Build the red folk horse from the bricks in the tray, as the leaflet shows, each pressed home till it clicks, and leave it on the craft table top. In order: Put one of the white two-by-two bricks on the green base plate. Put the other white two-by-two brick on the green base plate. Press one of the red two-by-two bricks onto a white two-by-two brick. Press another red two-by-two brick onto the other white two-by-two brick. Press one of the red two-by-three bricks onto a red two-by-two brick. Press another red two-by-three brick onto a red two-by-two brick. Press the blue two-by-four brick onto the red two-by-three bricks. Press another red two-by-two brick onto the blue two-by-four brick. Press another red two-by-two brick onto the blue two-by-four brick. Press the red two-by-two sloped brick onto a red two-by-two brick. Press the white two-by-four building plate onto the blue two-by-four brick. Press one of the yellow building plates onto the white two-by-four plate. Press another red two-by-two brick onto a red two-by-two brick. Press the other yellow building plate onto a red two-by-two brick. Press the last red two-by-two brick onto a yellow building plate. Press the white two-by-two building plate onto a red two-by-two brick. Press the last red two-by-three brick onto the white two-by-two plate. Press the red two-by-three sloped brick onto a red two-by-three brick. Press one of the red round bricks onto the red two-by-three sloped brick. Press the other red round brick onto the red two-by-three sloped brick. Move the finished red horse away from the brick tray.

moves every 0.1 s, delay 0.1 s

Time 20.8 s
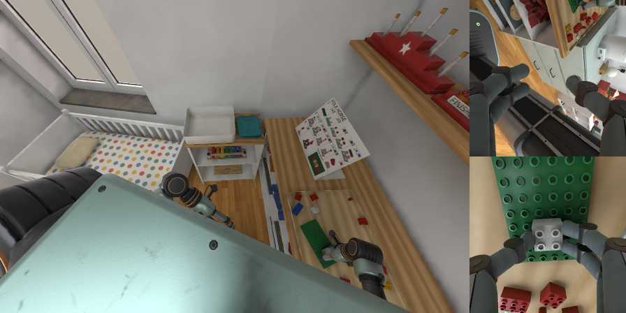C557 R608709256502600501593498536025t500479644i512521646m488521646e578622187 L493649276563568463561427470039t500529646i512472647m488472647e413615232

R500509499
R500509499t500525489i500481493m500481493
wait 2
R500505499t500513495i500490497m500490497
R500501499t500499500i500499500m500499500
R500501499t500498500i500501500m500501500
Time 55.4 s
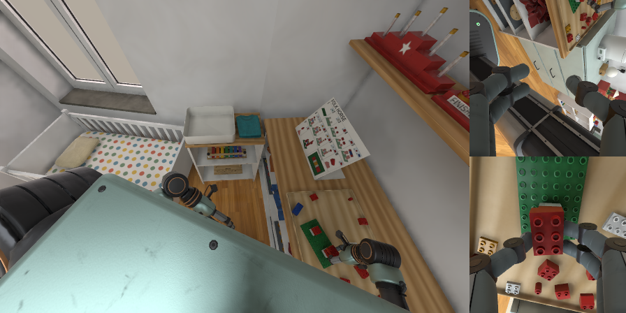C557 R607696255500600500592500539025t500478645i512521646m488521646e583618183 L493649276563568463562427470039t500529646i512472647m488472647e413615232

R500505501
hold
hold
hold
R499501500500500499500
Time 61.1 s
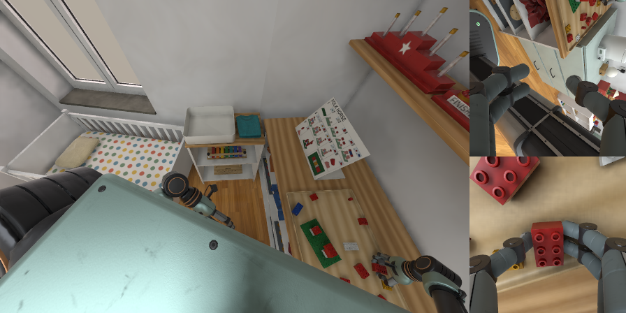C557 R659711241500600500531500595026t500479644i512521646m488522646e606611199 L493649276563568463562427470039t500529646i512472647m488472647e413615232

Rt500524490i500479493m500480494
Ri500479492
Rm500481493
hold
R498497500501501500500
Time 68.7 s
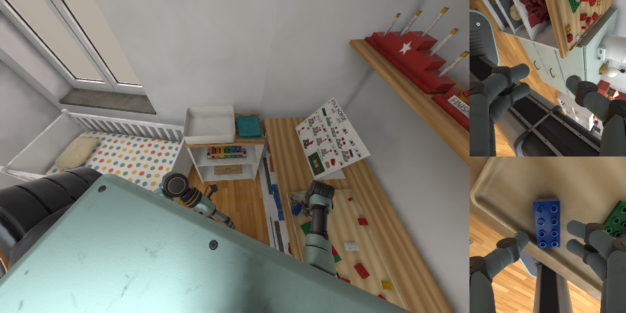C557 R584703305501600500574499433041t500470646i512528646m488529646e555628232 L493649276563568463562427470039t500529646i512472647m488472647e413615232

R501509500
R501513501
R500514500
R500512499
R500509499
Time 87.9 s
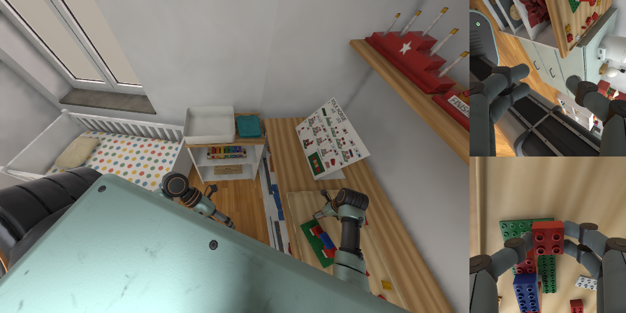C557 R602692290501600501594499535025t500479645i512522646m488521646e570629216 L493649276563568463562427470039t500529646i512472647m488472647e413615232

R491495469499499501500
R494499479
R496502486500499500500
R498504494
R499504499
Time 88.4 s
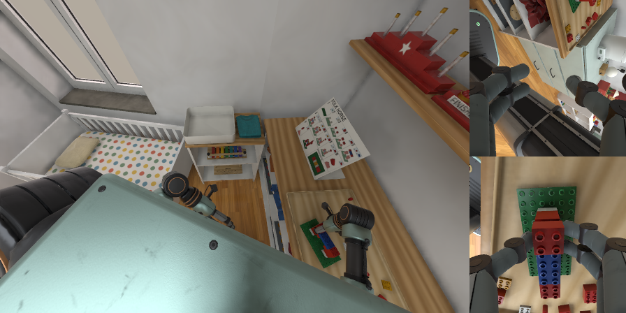C557 R599692279500600501593500536025t500479645i512522646m488521646e569629205 L493649276563568463562427470039t500529646i512472647m488472647e413615232

hold
hold
hold
R501501497
R501503496499500499500
R500504497
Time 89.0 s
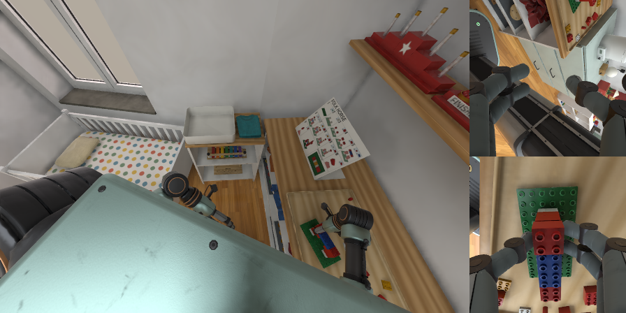C557 R599693279500600500593500536025t500479645i512522646m488521646e569629205 L493649276563568463562427470039t500529646i512472647m488472647e413615232

R500504499
R500504499
R500503499
hold
hold
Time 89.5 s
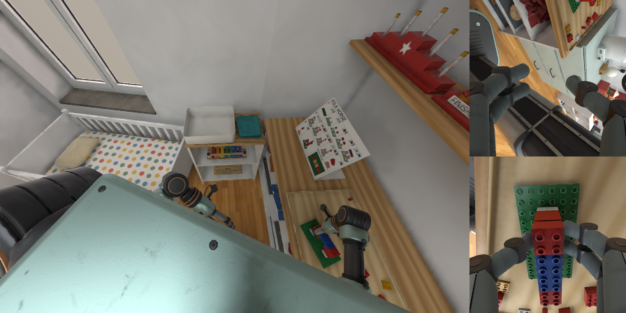C557 R599695278501600500593499536025t500479645i512522646m488521646e568629205 L493649276563568463562427470039t500529646i512472647m488472647e413615232

R500503500
R500505500
R500506499
R500508499
R500509500
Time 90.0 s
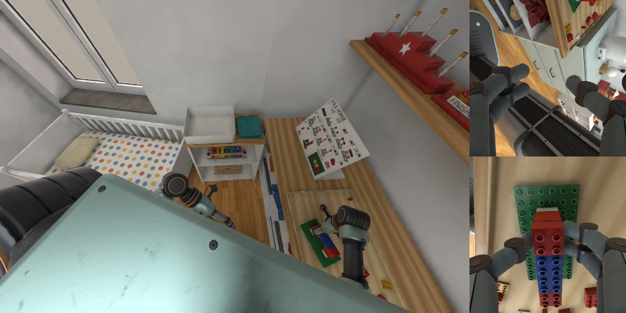C557 R599696279501600500593499537025t500479644i512522646m488521646e569629206 L493649276563568463561427470039t500529646i512472647m488472647e414615232

R500509500
hold
hold
R500509499500500501500
hold
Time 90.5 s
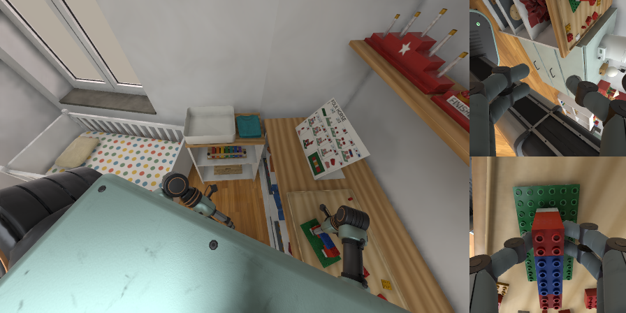C557 R600696279501600500593499537025t500479644i512522646m488521646e569629206 L493649276563568463561427470039t500529646i512472647m488472647e414615232

hold
R500504499t500519492i500485495m500485495
R500501499t500507498i500495499m500495499
R500501500t500499500i500501500m500501500
Rt500498500i500502500m500502500
Rt500497500i500503500m500503500
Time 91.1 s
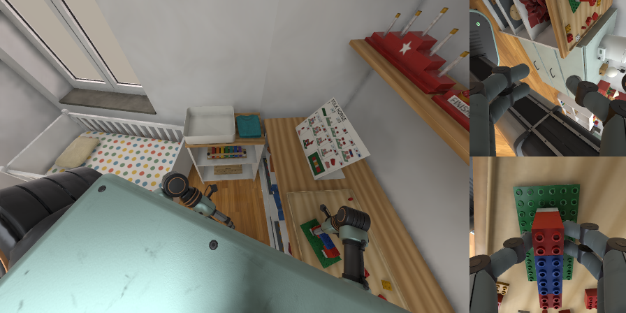C557 R599696278501600500593499537029t500477645i512523646m488523646e568629205 L493649276563568463562427470039t500529646i512472647m488472647e413615232

R500498498t500497500i500504500m500504500
R505485493t500493500i500506500m500507500
R510473487
R516473480500499500500t500495500
R522479472
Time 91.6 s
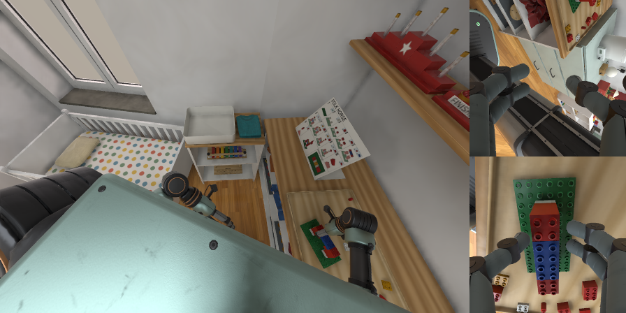C557 R602689274501600500593499537043t500470645i512530646m488530646e576626198 L493649276563568463562427470039t500529646i512472647m488472647e413615232

R528488464
R532497459500499501500t500499501
R533503457
R533507457500499500500
R533511457500499500500i500501500
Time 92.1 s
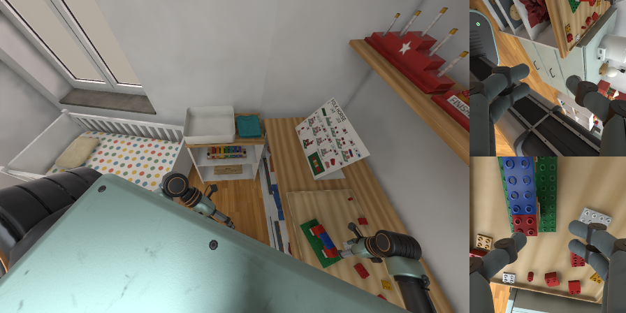C557 R618686254500600500592500538046t500468646i512530646m488531646e600606178 L493649276563568463562427470039t500529646i512472647m488472647e413615232

R533513458500499500500
R533514458500499500500
R533515458500499500500
R533516458500498500500
R532516459
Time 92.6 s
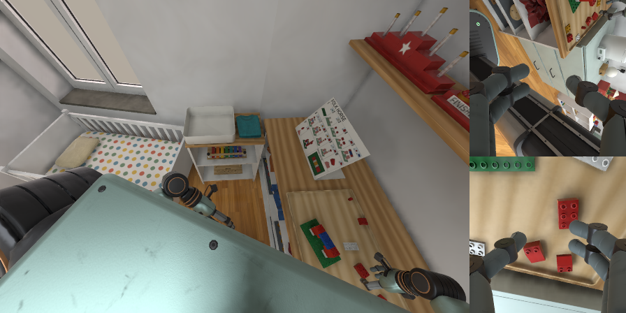C557 R636694231500600500592500540046t500468646i512531646m488531646e612588171 L493649276563568463562427470039t500529646i512472647m488472647e413615232

R528515463
R522514470
R516512478500499499500
R511509485
R505505492
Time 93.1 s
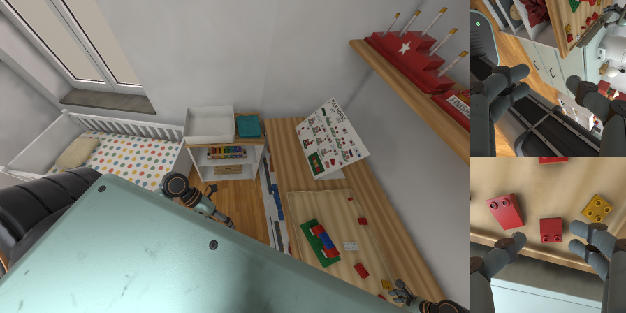C557 R649702214500600500591500542046t500468646i512531646m488531646e612588171 L493649276563568463562427470039t500529646i512472647m488472647e413615232

R501503498500500500500
hold
hold
hold
hold
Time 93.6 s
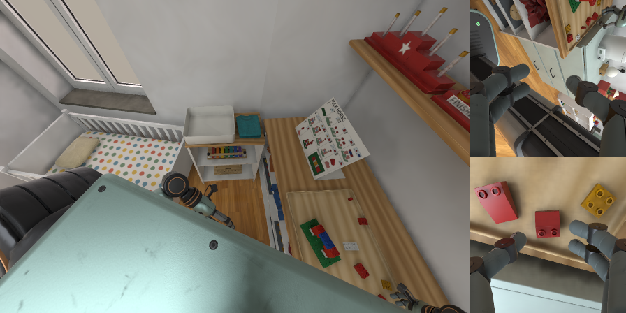C557 R650703213500600500591500542046t500468646i512531646m488531646e611589172 L493649276563568463562427470039t500529646i512472647m488472647e413615232

hold
R498499501
hold
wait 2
R499504500
R499509501
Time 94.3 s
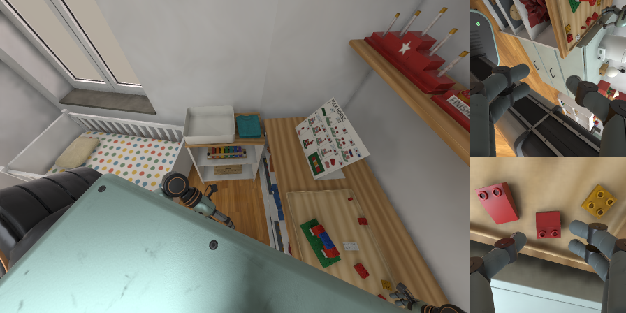C557 R650704213500600500591500542046t500468646i512531646m488531646e610591172 L493649276563568463562427470039t500529646i512472647m488472647e413615232

R499512501
R500515501500499500500
R499513501
R499509500
R499504500
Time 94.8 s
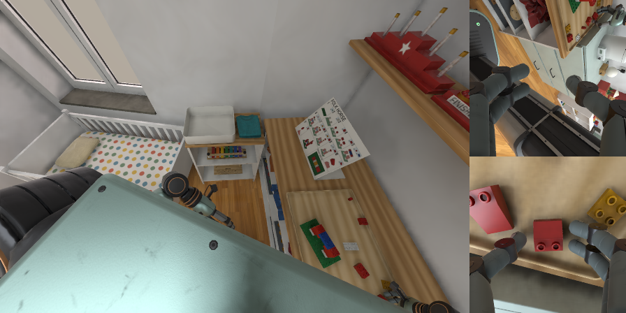C557 R650711213500600500590500543046t500468646i512531646m488531646e606599175 L493649276563568463562427470039t500529646i512472647m488472647e413615232

R499501500
hold
hold
Rt500505500i500497501m500496501
Rt500512500i500489501m500489501
Rt500512500i500488500m500488500
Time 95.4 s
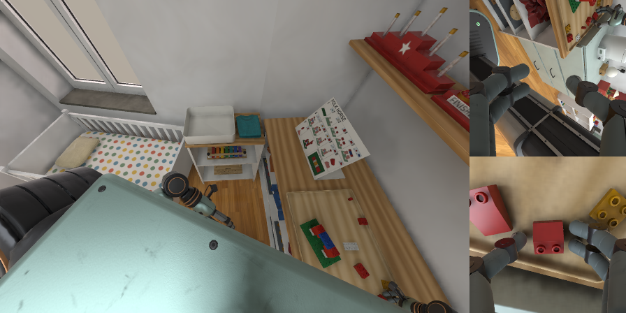C557 R650711214500600500590500543042t500470646i512530647m488529647e606599175 L493649276563568463562427470039t500529646i512472647m488472647e413615232

Rt500503499i500497499m500497499
Rt500511496i500492497m500491497
Rt500521491i500485494m500485494
Rt500526488i500480493m500480493
hold
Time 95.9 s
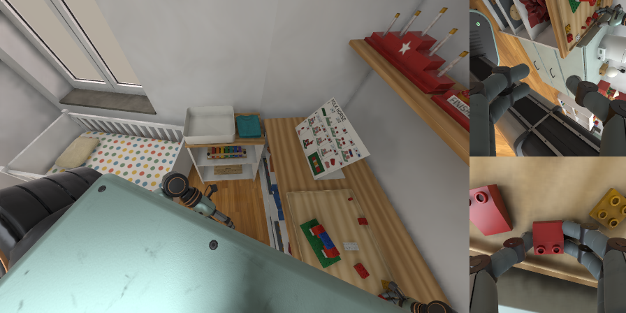C557 R650712214500600500590500543026t500479645i512522646m488522646e606599175 L493649276563568463562427470039t500529646i512472647m488472647e413615232

Rt500524489m500480493
Ri500480493
hold
R499496501
R495484506
R490472512500501500500
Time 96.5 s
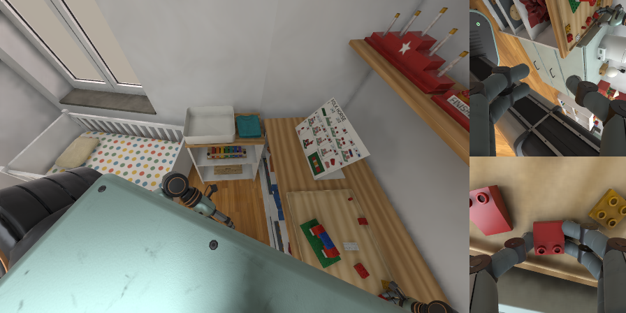C557 R650709215500600500590500543025t500480644i512522646m488522646e607597174 L493649276563568463562427470039t500529646i512472647m488472647e413615232

R483470520
R477473527500501500500
R471477534500501500500
R468481539500502500500
R466483542500502500500
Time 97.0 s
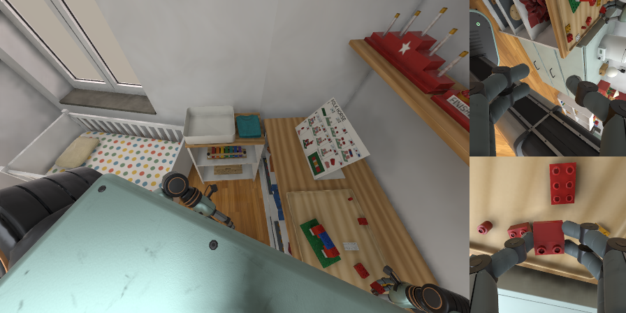C557 R637695230500600500591500540025t500480644i512522646m488522646e611590172 L493649276563568463562427470039t500529646i512472647m488472647e413615232

R466484543500502500500
R466484542
R465484543500502500500
R466486542
R466487543500501501500
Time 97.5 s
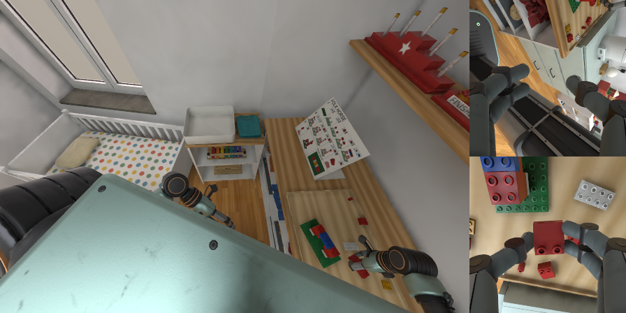C557 R618687254501600500593499537025t500480644i512522646m488522646e597609180 L493649276563568463562427470039t500529646i512472647m488472647e413615232

R466489542500502501500
R466491541500502500500
R470495536
R475500531500501500500
R482504522
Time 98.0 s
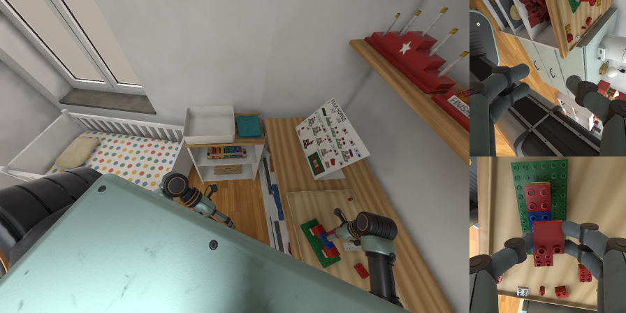C557 R602684274500600500594500535025t500480644i512522646m488522646e576626199 L493649276563568463562427470039t500529646i512472647m488472647e413615232

R486506515
R493508507
R498508502
hold
R500501499
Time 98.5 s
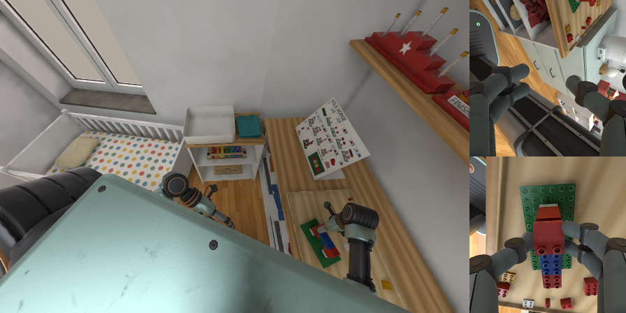C557 R598688278500600500594500535025t500480644i512522646m488522646e570628205 L493649276563568463562427470039t500529646i512472647m488472647e413615232

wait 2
R500499499
hold
R500500499
R500502499500500499500
R500504499
R499504499501500499500
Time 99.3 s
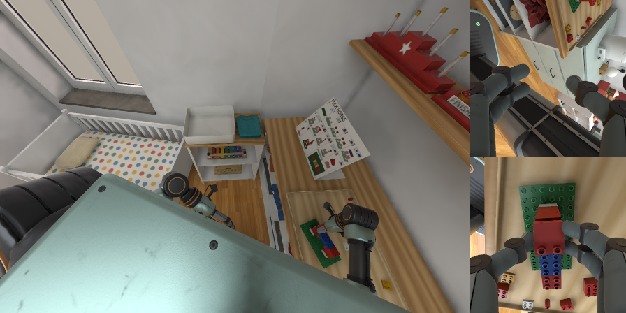C557 R599688278501600500594499535025t500480644i512522646m488522646e569628204 L493649276563568463562427470039t500529646i512472647m488472647e413615232

R499504499
R500503499
R500502499
R500501500
hold
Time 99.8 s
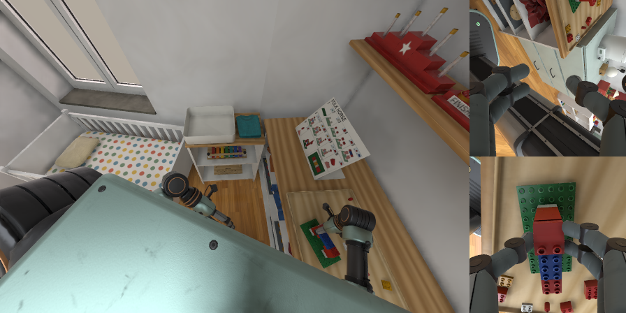C557 R599690278501600501594498535025t500480644i512522646m488522646e569628204 L493649276563568463562427470039t500529646i512472647m488472647e413615232

hold
R500502500
R500505500
R500506500
R500508500
R500508500
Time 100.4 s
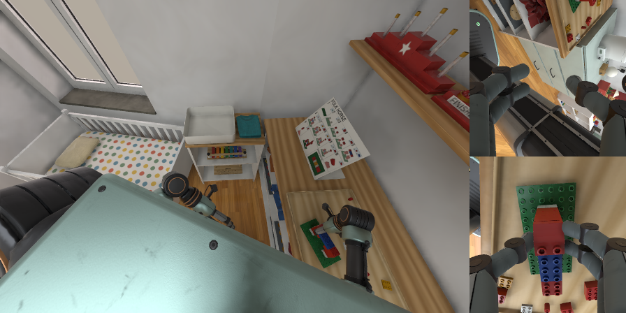C557 R599691279502600501594498535025t500480644i512522646m488522646e569629205 L493649276563568463562427470039t500529646i512472647m488472647e413615232

R500509499
hold
hold
hold
R500504499t500512495i500490497m500490497
R500501499t500501500i500500501m500500501
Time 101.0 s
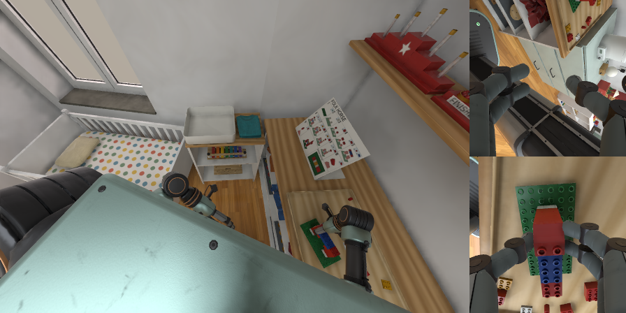C557 R599691279502600501594498535025t500480644i512522646m488522646e569629205 L493649276563568463561427470039t500529646i512472647m488472647e414615232

R500500500t500499500i500501500m500501500
Rt500498500i500502500m500502500
Rt500497500i500503500m500503500
R500498499i500503500m500503500
R500489499t500498500
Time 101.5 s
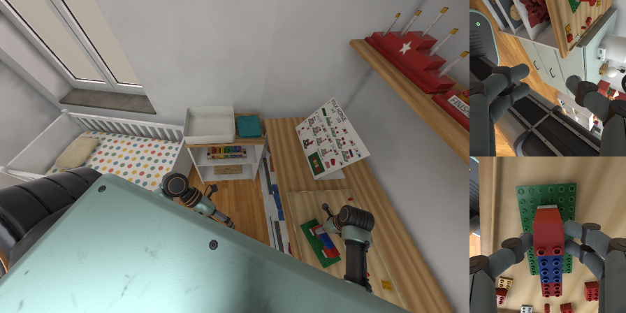C557 R599691278501600501594499535032t500476644i512525646m488525646e569628204 L493649276563568463562427470039t500529646i512472647m488472647e413615232

R500480499t500497500m500502500
R500480500t500496501i500501500
R499485500i500501500m500501500
R499492499i500501500
R500497499t500499500
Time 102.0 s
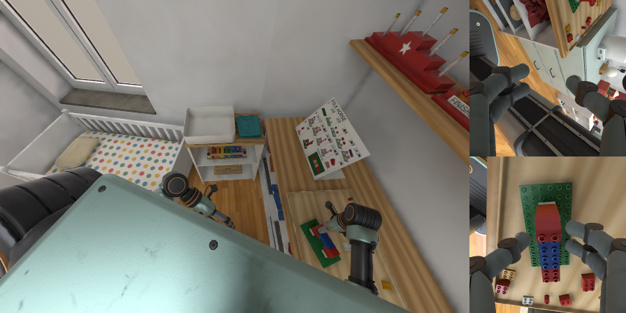C557 R599683278501600501594498534039t500472645i512527646m488528646e570628203 L493649276563568463562427470039t500529646i512472647m488472647e413615232

Rt500499500m500501500
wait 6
Rt500497501i500503501m500502501
Rt500486504i500514504m500513504
R500500499t500474504i500527503m500527503
Rt500463501i500538500m500538500
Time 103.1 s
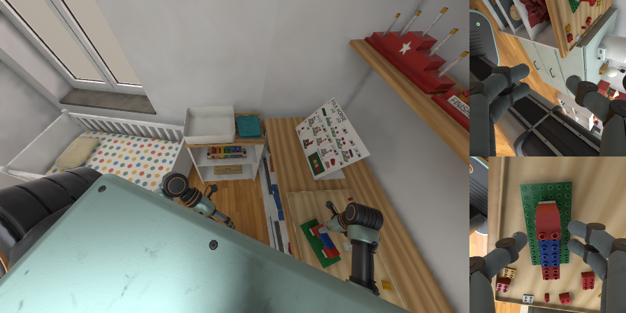C557 R599683278501600501594498535057t500462648i512536649m488536649e570628203 L493649276563568463562427470039t500529646i512472647m488472647e413615232

Rt500469497
R500499500t500481496i500520496m500520496
Rt500491496
Rt500496498
hold
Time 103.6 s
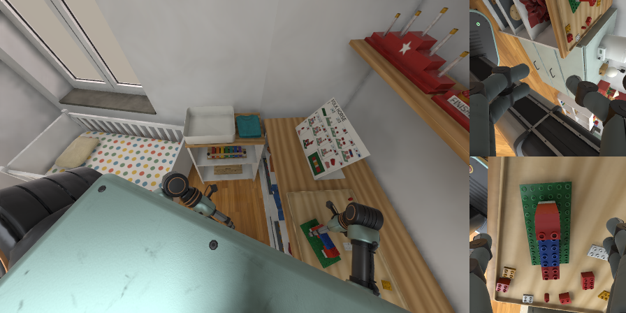C557 R599683278501600501594499535126t500426646i512573647m488573647e570628203 L493649276563568463562427470039t500529646i512472647m488472647e413615232

R503500498500497500500t500508500i500492500m500492500
R508500496500493500500t500513500i500488500m500488500
R511501494500490500500t500512500i500488500m500489500
R512501494500489500500t500509500i500489500m500490500
R513501494500489500500t500506500i500489500m500489500
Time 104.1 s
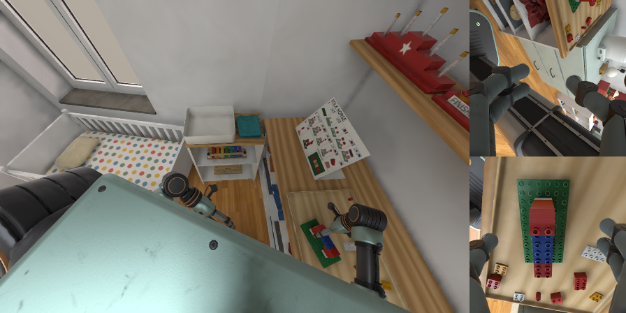C557 R602684277501600501589499545106t500438646i512560647m488561647e575627201 L493649276563568463562427470039t500529646i512472647m488472647e413615232

R513501494500489500500t500505500i500489500m500489500
R512501494500489500500t500506500i500489500m500489500
R512501494500489500500t500507500i500489496m500489497
R512501494500489500500t500508500i500488491m500489493
R512501494500489500500t500508500i500487485m500488487
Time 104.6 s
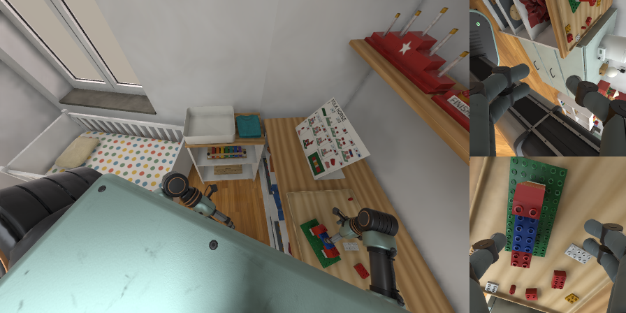C557 R610684274501600501578499563078t500448646i512542645m488544645e583624198 L493649276563568463562427470039t500529646i512472647m488472647e413615232

R512501495500489500500t500509496i500489488m500489487
R512501495500489500500t500509493i500497494m500491491
R512501495500490500500t500509490i500497498m500497496
R512501494499490500500t500512487i500498499m500498499
R512502494500489500500t500510493i500500499m500498499
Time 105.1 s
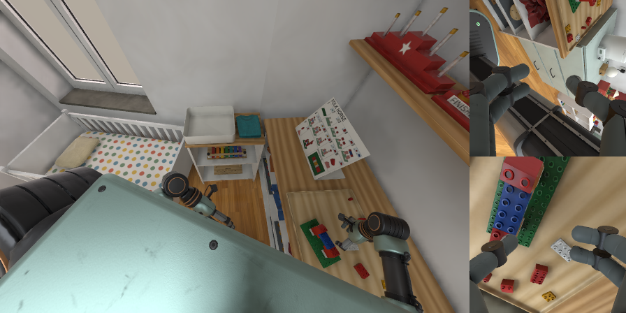C557 R616686271501600501564499577050t500463637i512530631m488530631e589621196 L493649276563568463562427470039t500529646i512472647m488472647e413615232

R511504495500489500500t500505501i500495498m500493498
R511506494500489500500t500496502i500499500m500499500
R512507495500489500500t500499497m500501500
R512509495500490500500t500501495
R511511495500490500500t500502497
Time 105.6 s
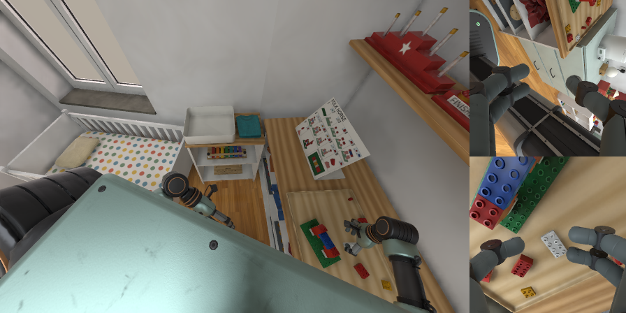C557 R623689268500600500546500589042t500468632i512528631m488527630e593618195 L493649276563568463562427470039t500529646i512472647m488472647e413615232

R511512495500490500500t500503499i500495498m500496499
R511513495500490500500t500501500i500501500m500501501
R511513495500490499500i500501500m500501500
R511513494500490499500
R511512495500489500500m500501500
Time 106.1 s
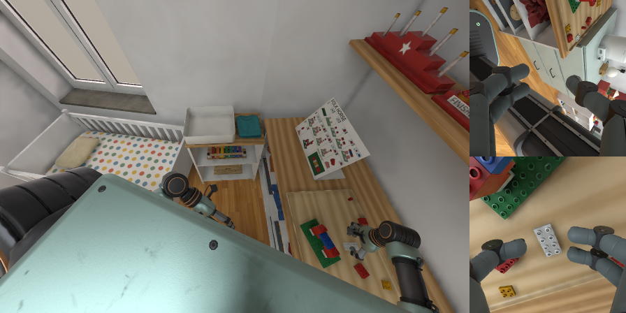C557 R629696266500600500528500596040t500470630i512528630m488528631e595618197 L493649276563568463562427470039t500529646i512472647m488472647e413615232

R512512495500489500500
R511513495500490500500
R511513495500490500500
R509511495500491500500
R508509496500492499500
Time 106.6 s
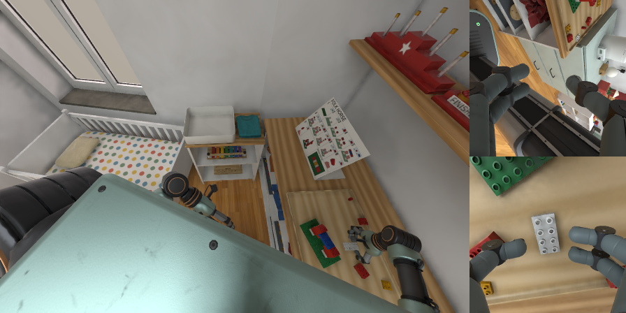C557 R636704263500600500509500600041t500470630i512528630m488528630e596618200 L493649276563568463562427470039t500529646i512472647m488472647e413615232

R507508496500494499500
R505505497500496500500
R503503499500497500500
hold
hold
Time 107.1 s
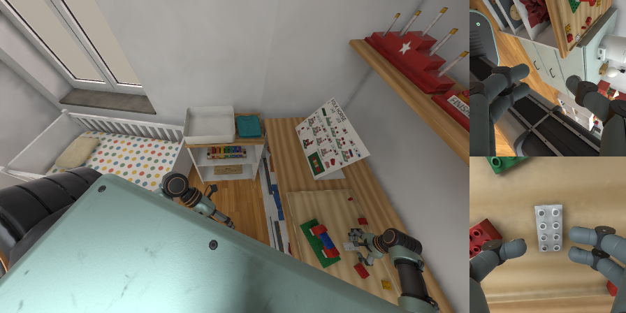C557 R639707262500600500499500600041t500470630i512528630m488528630e597618202 L493649276563568463562427470039t500529646i512472647m488472647e413615232

R499499499
hold
hold
R499503500
R499509501
R499513501
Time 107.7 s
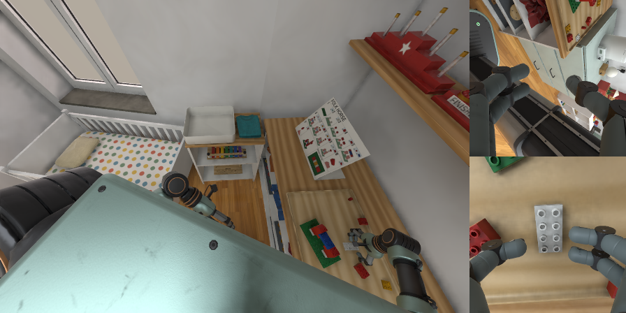C557 R639709262500600500499500600041t500470630i512528630m488528630e596619203 L493649276563568463562427470039t500529646i512472647m488472647e413615232

R499515501
R500513500
R499509499
R499504499
hold
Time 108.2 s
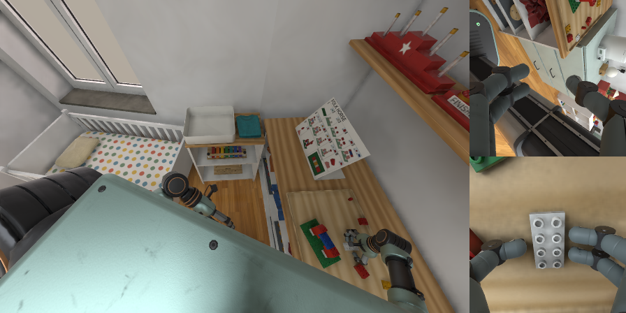C557 R639716262500600500500500600041t500470630i512528630m488528630e594620207 L493649276563568463562427470039t500529646i512472647m488472647e413615232

hold
R499499500t500505499i500496500m500496500
Ri500495500m500495500
Rt500505500i500495500m500495500
Ri500495500m500495500
Rt500502500i500495500m500495500
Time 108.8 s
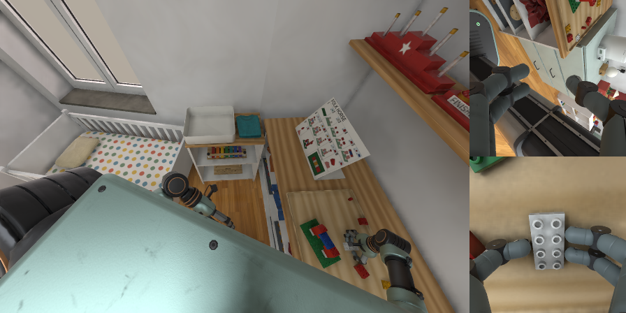C557 R639716262500600500500500600031t500475629i512523630m488523630e594620207 L493649276563568463562427470039t500529646i512472647m488472647e413615232

Rt500502500i500495500m500495500
Rt500499500i500499500m500499500
Rt500502499i500499499m500499499
Rt500505497i500497498m500497498
Ri500496498m500496498
Ri500496499m500496499
Rt500503500i500497500m500497500
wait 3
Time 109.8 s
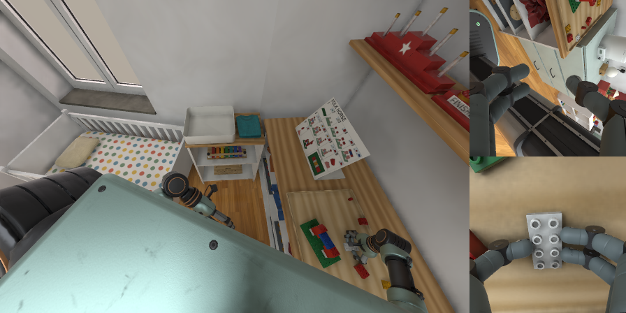C557 R639715262500600500500500600026t500477629i512520631m488520631e595620207 L493649276563568463562427470039t500529646i512472647m488472647e413615232

R496485500500505500500
R490469501500510500500
R484465501500515500500t500504499i500496499m500496499
R479467501500520500500
R473471503500525500500t500505497i500495498m500495498
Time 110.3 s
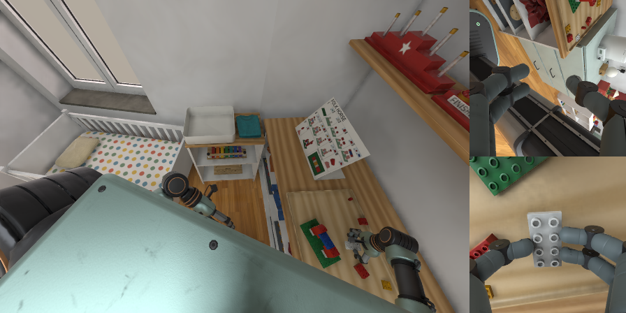C557 R633702263500600500522500598025t500477630i512519631m488519631e595618198 L493649276563568463562427470039t500529646i512472647m488472647e413615232

R469473504500530500500t500507497i500495498
R467476505500532500500
R467479504500532501500t500508496i500494497m500494497
R467481504500533501500
R468484504500532500500
